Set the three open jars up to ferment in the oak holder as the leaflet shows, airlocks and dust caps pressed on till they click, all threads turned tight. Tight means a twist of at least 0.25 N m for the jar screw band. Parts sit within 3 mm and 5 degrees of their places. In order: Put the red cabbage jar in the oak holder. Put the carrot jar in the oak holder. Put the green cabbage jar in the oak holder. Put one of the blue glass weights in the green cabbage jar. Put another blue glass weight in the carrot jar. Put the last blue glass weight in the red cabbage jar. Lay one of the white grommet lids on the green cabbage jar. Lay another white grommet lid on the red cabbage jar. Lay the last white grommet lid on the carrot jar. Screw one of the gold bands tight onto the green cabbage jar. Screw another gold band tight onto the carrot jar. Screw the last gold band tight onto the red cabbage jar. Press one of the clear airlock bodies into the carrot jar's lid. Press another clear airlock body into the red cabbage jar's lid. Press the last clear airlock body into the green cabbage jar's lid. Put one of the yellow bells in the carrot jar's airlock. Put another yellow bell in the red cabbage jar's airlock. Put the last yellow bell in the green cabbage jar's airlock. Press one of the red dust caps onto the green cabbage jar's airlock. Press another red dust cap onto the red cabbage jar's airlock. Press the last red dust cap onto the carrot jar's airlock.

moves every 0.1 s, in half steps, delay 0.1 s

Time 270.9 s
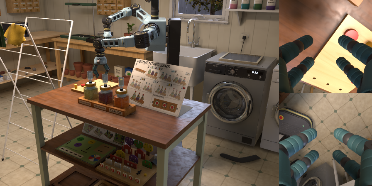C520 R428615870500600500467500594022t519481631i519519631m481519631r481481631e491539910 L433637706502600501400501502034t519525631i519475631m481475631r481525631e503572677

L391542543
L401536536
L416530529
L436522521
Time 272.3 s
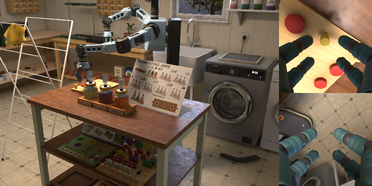C520 R428615871500600500467500594022t519481631i519519631m481519631r481481631e491539910 L403648717500600500400500502034t519525631i519475631m481475631r481525631e476582694

L505526525501500501500
L505538531
L505546525
L503546514t500494500i500505500m500505500r500494500
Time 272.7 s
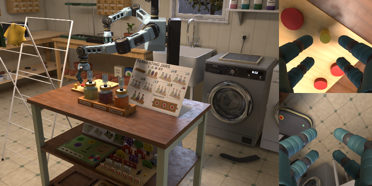C520 R428615871500600500467500594022t519481631i519519631m481519631r481481631e491539910 L403652721500600500400500502034t519525631i519475631m481475631r481525631e475584695

L501538507t500498500i500501500m500502500r500498500
L503526503t500496499i500507499m500507499r500493499
L503514500t500495500i500504500m500504500r500495500
Lt500496500m500504500
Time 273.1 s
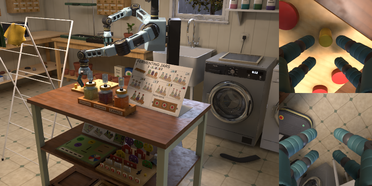C520 R428615871500600500467500594022t519481631i519519631m481519631r481481631e491539910 L403660723500600500400500502028t519522631i519478631m481478631r481522631e474586697

L503500500t500496501i500503501m500504501r500496501
Lt500496500i500503500m500504500r500496500
Lt500497500i500504500m500504500r500497500
L503496500t500497499i500504499m500504499r500496499
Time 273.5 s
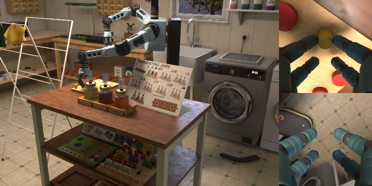C520 R428615871500600500467500594022t519481631i519519631m481519631r481481631e491539910 L404660723500600500400500502018t519516631i519482631m481483631r481516631e474587697

L503484500t500495498i500509497m500508497r500492497
L506468497t500494498r500492497
L514442483t500494498i500510497m500507498r500493498
L524420468t500494498m500504499
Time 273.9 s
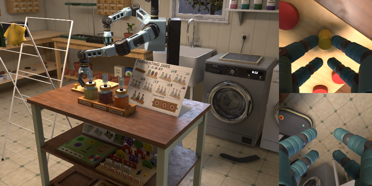C520 R428615871500600500467500594022t519481631i519519631m481519631r481481631e491539910 L404658722500600500400500502015t519515631i519484631m481490629r481509629e475586697

L539408451t500494498r500497499
L550406437r500498499
L557408427
L560412421t500495499i500507498m500499500r500501500
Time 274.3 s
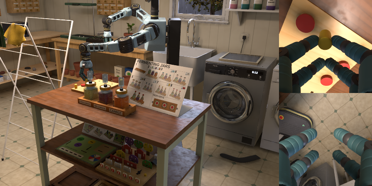C520 R428615871500600500467500594022t519481631i519519631m481519631r481481631e491539910 L409643715499600500400499502014t519515631i519484631m481492628r481506628e482580688

L560416418t500496499i500506498
L561420417m500498501r500502501
L563424416t500497499i500505498m500497501r500502501
L566426416i500504499r500503501
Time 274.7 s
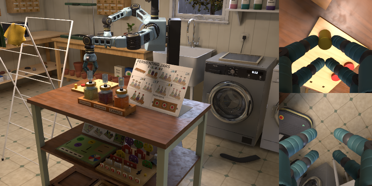C520 R428615870500600500467500594022t519481631i519519631m481519631r481481631e491539910 L419629701499600500400499502015t519515631i519484631m481491629r481508629e494573680

L566426413t500498499m500497501
L567428411i500504499
L569430410i500505498m500499500
L569434410500500500500t500496499i500507498m500502499r500498499
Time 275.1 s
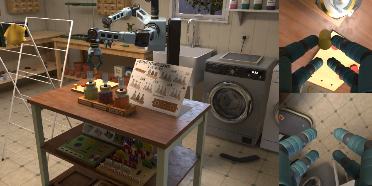C520 R428615870500600500467500594022t519481631i519519631m481519631r481481631e491539910 L431616685499600500400499502016t519515631i519483631m481488630r481510630e507568676

L569440410t500494498i500509497m500505498r500496498
L570452411i500510496m500506498r500495498e554490495
L561472423t500494498e542498498
L550494437i500509497m500501500
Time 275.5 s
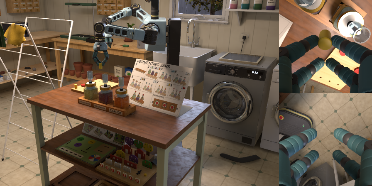C520 R428615870500600500467500594022t519481631i519519631m481519631r481481631e491539910 L442605669498600501400498502014t519514631i519484631m481492628r481507628e519564674

L531512461t500495498i500508497r500499500
L517520480m500499500r500500501
L509516494t500496499i500507498
Lm500499500r500501500
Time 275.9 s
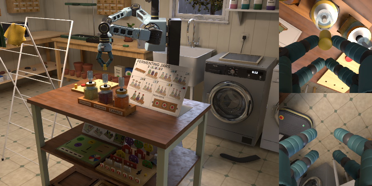C520 R428615870500600500467500594022t519481631i519519631m481519631r481481631e491539910 L449606661499600501400499502014t519514631i519484631m481492629r481507628e524564674

hold
Li500506498r500501500
Lt500496499m500499501
L501496501i500505499r500501501
L501490499t500497499m500499501
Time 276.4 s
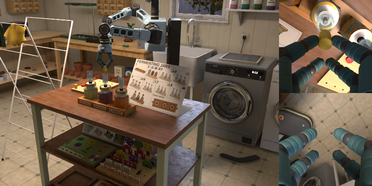C520 R428615870500600500467500594022t519481631i519519631m481519631r481481631e491539910 L449607660499600500400499502015t519515631i519484631m481491629r481508629e524564674

L500480497m500499500r500502500
L501460493501500499500t500498499i500504498m500498500r500502500
L501442490i500503499m500497501r500503501
L502436487503500500500r500502501
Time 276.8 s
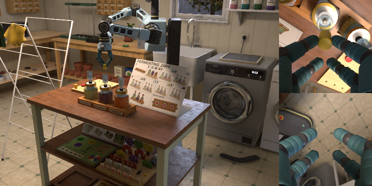C520 R428615870500600500467500594022t519481631i519519631m481519631r481481631e491539910 L449603659499600501400499502015t519515631i519483631m481489629r481510629e523564674

L501440490503500500500t500496498i500507497m500502499r500498499
L501454493t500494498i500510497m500505498r500495498
L501470496m500506498
L501484499t500493498i500512496m500506498r500494498
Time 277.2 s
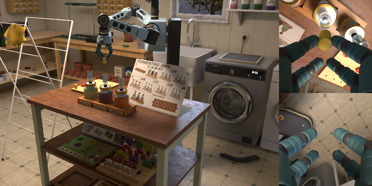C520 R428615870500600500467500594022t519481631i519519631m481519631r481481631e491539910 L449593657499600503400499502014t519514630i519484631m481491629r481508629e519564674

hold
Lt500494498i500510496m500502499r500498499
Lt500495499i500508497m500499500r500500499
Lt500496499i500507498r500502501
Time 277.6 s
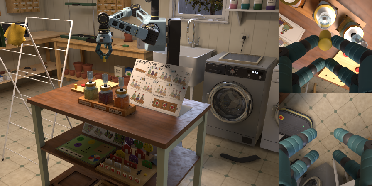C520 R428615870500600500467500594022t519481631i519519631m481519631r481481631e491539910 L449592657499600503400499502014t519514631i519484631m481493628r481506628e518564674

Lt500497499i500505498m500497501r500502501
L503496503500500497500r500502501
L501494501t500497499i500504498m500497501r500502501
L501494501500500497500
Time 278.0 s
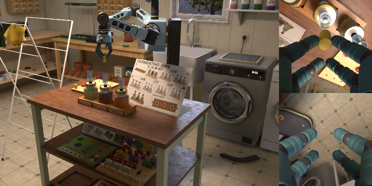C520 R428615870500600500467500594022t519481631i519519631m481519631r481481631e491539910 L449592657500600503400500502015t519515631i519484631m481490629r481508629e518564674

Li500506498m500499500
Lt500496499i500507498m500502500r500499500
Li500508498m500503499r500498499
Lt500495499m500503499r500497499
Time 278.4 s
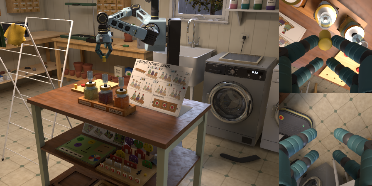C520 R428615870500600500467500594022t519481631i519519631m481519631r481481631e491539910 L449591657501600503400501502015t519515631i519484631m481490629r481509629e517565674

L503500503i500507498m500501500r500499500
L503512503t500496498i500505498m500499500r500501500
L503530503t500497499i500504499m500497501r500503501
L504560501500500503500t500498499r500503501
L504584504499500504500i500504499m500497501
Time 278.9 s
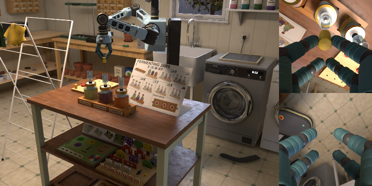C520 R428615870500600500467500594022t519481631i519519631m481519631r481481631e491539910 L449594657501600503400501502015t519514631i519484631m481490629r481508629e518565674

L506586503500500506500m500499501
L504572504t500497499i500505498
L503550503i500506498m500501499r500499499
L503534503
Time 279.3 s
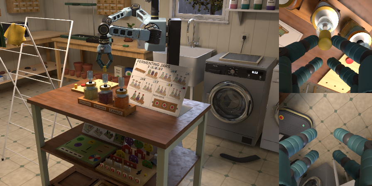C520 R428615870500600500467500594022t519481631i519519631m481519631r481481631e491539910 L449608657499600502400499502015t519515631i519483631m481488630r481510630e523564674

L501524501
L503520503t500496499i500507498m500501500r500499500
L503516503t500495498i500508497m500503499r500498499
L504512501i500509497r500497499
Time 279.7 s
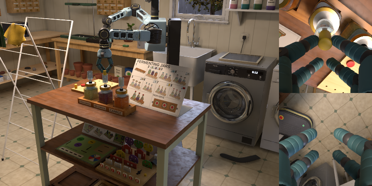C520 R428615870500600500467500594022t519481631i519519631m481519631r481481631e491539910 L449614657499600503400499502015t519515631i519484631m481490629r481509629e524564674

L503506500i500508497
Lm500501500r500499500
hold
hold
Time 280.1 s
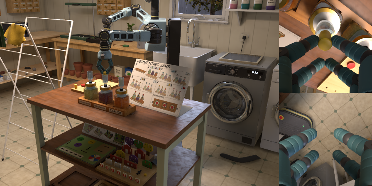C520 R428615870500600500467500594022t519481631i519519631m481519631r481481631e491539910 L449616657499600503400499502014t519514631i519484631m481492629r481507628e524564674

Lt500498500i500504499
Lt500499500i500499500
Lt500502500i500498500m500498500r500502500
Lt500504500i500496500m500495500r500504500
Lt500507500i500494500m500491501r500510501
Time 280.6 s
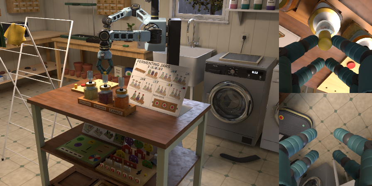C520 R428615870500600500467500594022t519481631i519519631m481519631r481481631e491539910 L449616657499600503400499502017t519515631i519482631m481492629r481507629e524564674

Li500495500m500490502r500511502
Lt500503500i500498500m500492502r500510502
Lm500494501
L503490503r500504501
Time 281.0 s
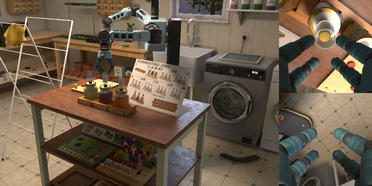C520 R428615870500600500467500594022t519481631i519519631m481519631r481481631e491539910 L449616657499600503400499502028t519522631i519478631m481482630r481518630e524564674

L501478504
L493464513t500503500i500497500m500496500r500504500
L479456527499502501500r500504500
L457462551499506501500
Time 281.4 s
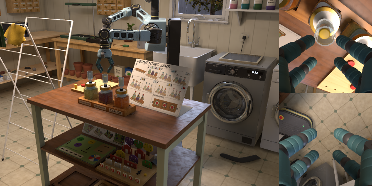C520 R428615870500600500467500594022t519481631i519519631m481519631r481481631e491539910 L449613658499600502400498502029t519523631i519477631m481478631r481522631e524564674

L434476573499512501500
L420494590500518500500
L414508595500522500500
L416518597499524501500
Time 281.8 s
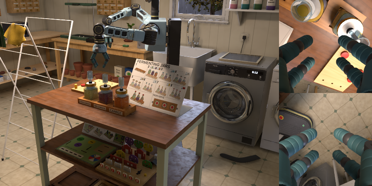C520 R428615870500600500467500594022t519481631i519519631m481519631r481481631e491539910 L438608668498600502400498508034t519525631i519475631m481476631r481525631e515566675

L417524596499526501500e414516521
L417526596499526501500e412514528
L417530596499528501500e412512533
L417534596497530503500
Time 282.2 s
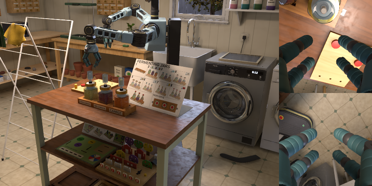C520 R428615870500600500467500594022t519481631i519519631m481519631r481481631e491539910 L423612685499600501403499523034t519525631i519475631m481475631r481525631e499569678

L416536594497530503500
L417540593499530501500
L419544591499528501500
L423550590499528504500
